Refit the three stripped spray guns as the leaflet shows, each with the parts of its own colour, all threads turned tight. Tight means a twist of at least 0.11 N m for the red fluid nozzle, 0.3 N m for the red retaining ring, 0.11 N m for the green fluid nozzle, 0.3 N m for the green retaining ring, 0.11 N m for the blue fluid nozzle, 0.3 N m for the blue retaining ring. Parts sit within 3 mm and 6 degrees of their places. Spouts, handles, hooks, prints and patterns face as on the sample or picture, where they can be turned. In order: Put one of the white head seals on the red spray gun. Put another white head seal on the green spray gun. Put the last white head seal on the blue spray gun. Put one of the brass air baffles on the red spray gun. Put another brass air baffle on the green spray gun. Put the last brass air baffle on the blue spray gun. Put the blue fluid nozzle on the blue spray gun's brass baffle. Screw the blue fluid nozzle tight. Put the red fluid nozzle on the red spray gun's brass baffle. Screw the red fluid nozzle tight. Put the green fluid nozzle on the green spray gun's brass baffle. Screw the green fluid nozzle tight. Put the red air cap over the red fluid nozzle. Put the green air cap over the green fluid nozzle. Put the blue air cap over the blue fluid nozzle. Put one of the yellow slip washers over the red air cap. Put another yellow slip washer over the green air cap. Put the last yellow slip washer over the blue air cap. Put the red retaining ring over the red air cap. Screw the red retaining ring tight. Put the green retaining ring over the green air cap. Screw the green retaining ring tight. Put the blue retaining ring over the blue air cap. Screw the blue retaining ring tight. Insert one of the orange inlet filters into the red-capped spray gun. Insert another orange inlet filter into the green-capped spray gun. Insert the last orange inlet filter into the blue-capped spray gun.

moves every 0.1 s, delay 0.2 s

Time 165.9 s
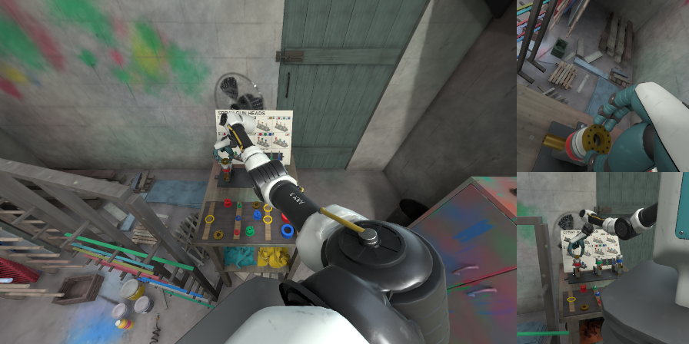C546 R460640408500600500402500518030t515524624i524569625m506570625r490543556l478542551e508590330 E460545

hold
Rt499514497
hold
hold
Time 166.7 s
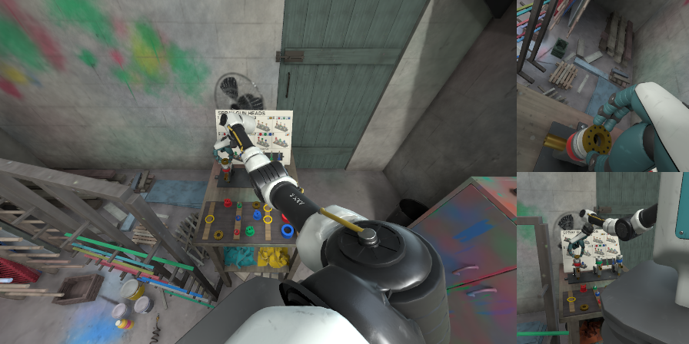C546 R460640407499600500402499518030t514524624i524569625m506570625r490543556l478542551e509591330 E460545

R500504498t502514497
R500504498
R500504498
R500504498
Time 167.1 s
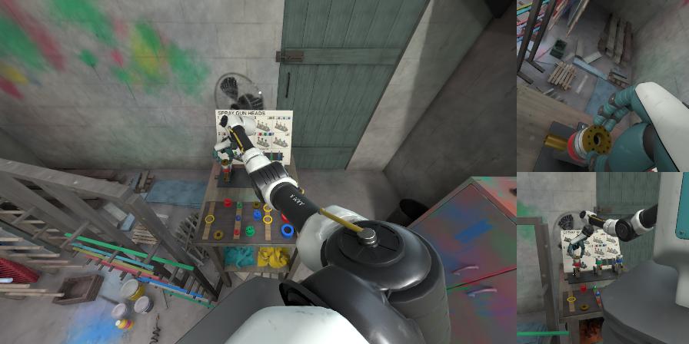C546 R460642408499600501402499518030t515524624i524569625m506570625r490543556l478542551e509592330 E460545

hold
R500497498
hold
R500498498
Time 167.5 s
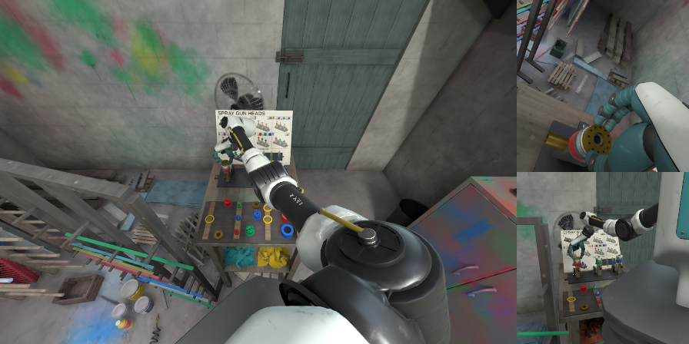C546 R460643408499600501402499518030t515524624i524569625m506570625r490543556l478542551e508591330 E460545

hold
hold
hold
Rt500507499i500497499m500496499
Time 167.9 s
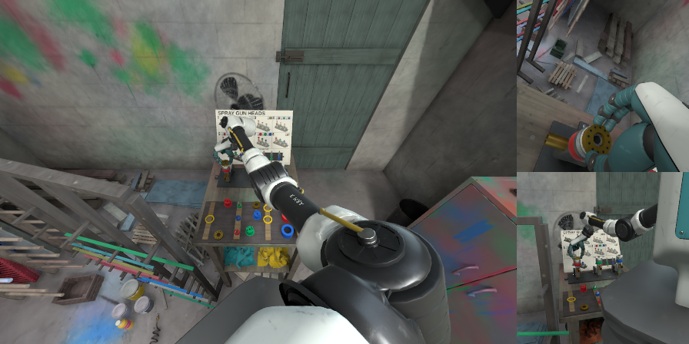C546 R460643408499600501402499518030t515524624i524569625m506570625r490543556l478542551e509592330 E460545

Rt500499500i500499500m500499500
Rt500498500i500502500m500502500
Rt500496500i500505500m500504500
Rt500496500i500505500m500505500
Rt500497500
